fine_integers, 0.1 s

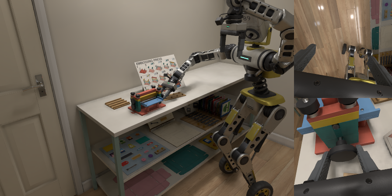R 595 -234 45, 74 33 -58, 41 -91 0, 54. L 459 317 442, 0 0 -100, 0 -100 0, 110. Base. Camera 1062 1123 622, -23 -90 -38, -96 27 -5
59488,-23361,4535,-25761,-5525,-13313,5432,45856,31708,44191,31413,9,2,11000,0,0,0

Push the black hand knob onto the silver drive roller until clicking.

59929,-23123,4536,-25767,-5514,-13318,4106,45861,31714,44185,31413,11,1,11000,-1,5,0
